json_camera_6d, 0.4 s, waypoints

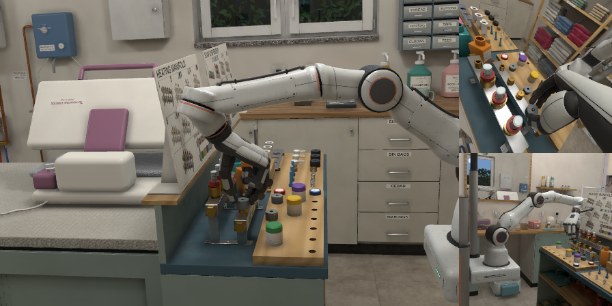R 32 112 1401, -5 93 35, 93 -8 35, 24, tips 21 45 176, 33 90 178, 8 91 178, -14 59 81, -31 59 73. Base. Camera 1435, -5 -97 -25
{"arm": {"position": [0.032, 0.112, 1.401], "rotation": [-0.355, -0.348, 0.868, 0.933, -0.079, 0.351], "gripper": 0.024, "thumb": [0.021, 0.045, 0.176], "index": [0.033, 0.090, 0.178], "middle": [0.008, 0.091, 0.178], "ring": [-0.014, 0.059, 0.081], "little": [-0.031, 0.059, 0.073]}, "base": [0.000, 0.000, 0.000]}

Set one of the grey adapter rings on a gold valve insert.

{"arm": {"position": [0.032, 0.115, 1.402], "rotation": [-0.292, -0.348, 0.891, 0.955, -0.063, 0.288], "gripper": 0.010, "thumb": [0.021, 0.054, 0.174], "index": [0.033, 0.085, 0.177], "middle": [0.008, 0.085, 0.176], "ring": [-0.015, 0.060, 0.080], "little": [-0.030, 0.059, 0.072]}, "base": [0.000, 0.000, 0.000]}
